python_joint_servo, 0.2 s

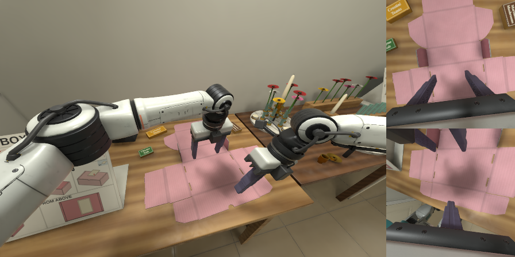R joints 113 73 -116 133 -76 63 46, 332 -192 90, 2 38 -93, 17 -91 -37, 0. L joints 93 -13 -93 60 -95 87 82, 497 -121 87, 17 3 -99, 15 -99 0, 90. Torso joints 308. Camera 155 -14 489, 78 -12 -62, -16 -99 0
right.servo_j([1.972, 1.268, -2.022, 2.317, -1.327, 1.108, 0.797])
right.gripper.move(0.000)
left.servo_j([1.632, -0.223, -1.626, 1.055, -1.653, 1.519, 1.430])
left.gripper.move(0.090)
torso.move(0.308)

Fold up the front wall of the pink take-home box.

right.servo_j([1.892, 1.308, -2.071, 2.386, -1.400, 1.080, 0.832])
left.servo_j([1.573, -0.273, -1.665, 0.983, -1.688, 1.460, 1.418])
